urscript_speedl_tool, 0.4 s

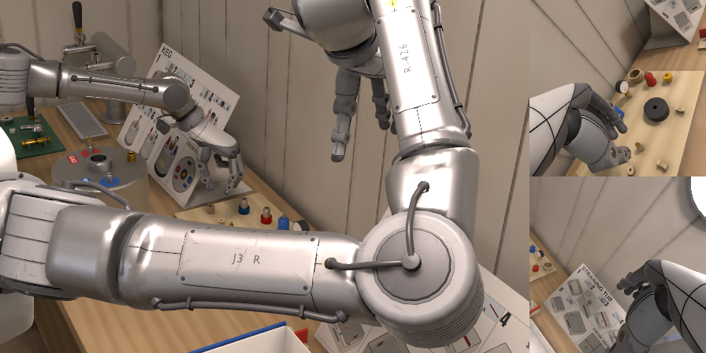R 141 442 932, 0 100 0, 68 0 73, 104, tips 9 -10 133, 25 112 135, 7 113 135, -11 113 131. L -75 843 1508, 0 100 -1, -99 0 13, 18, tips 16 -33 134, 25 -68 135, 6 -68 136, -11 -43 71. Base. Camera 980, 1 48 88, 100 -3 0

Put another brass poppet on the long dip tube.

speedl(in_tool([-0.002, 0.000, 0.000, 0.00, 0.00, 0.00]), a=5) # right
rq_move(0) # right
set_thumb([0.000, 0.000, 0.000]) # right
set_index([0.000, 0.000, 0.000]) # right
set_middle([0.000, 0.000, 0.000]) # right
set_ring([0.000, 0.000, 0.000]) # right
speedl(in_tool([-0.004, -0.053, 0.106, 0.00, 0.00, -0.27]), a=5) # left
rq_move(209) # left
set_thumb([0.000, 0.000, 0.000]) # left
set_index([0.000, 0.000, 0.000]) # left
set_middle([0.000, 0.000, 0.000]) # left
set_ring([0.000, 0.000, 0.000]) # left
set_base([0.000, 0.000, 0.000])
